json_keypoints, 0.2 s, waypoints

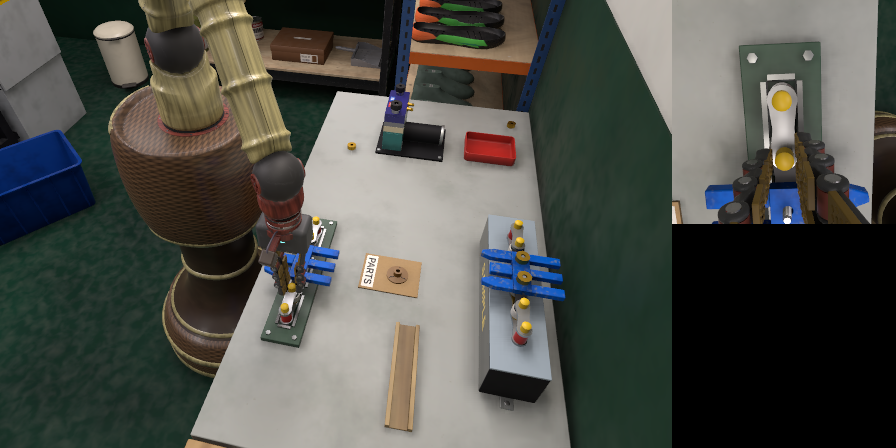R 383 -425 874, 0 0 -100, -100 7 0, 19. Base. Camera 562 -970 1623, -11 69 -72, 99 16 0
{"arm": {"points": [382.3, -424.7, 993.8, 402.2, -426.4, 873.8, 363.2, -423.8, 873.7]}, "base": [0.0, 0.0, 0.000]}

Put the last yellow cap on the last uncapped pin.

{"arm": {"points": [382.1, -424.5, 993.9, 405.7, -426.5, 874.0, 359.5, -423.4, 873.8]}, "base": [0.1, 0.1, 0.000]}
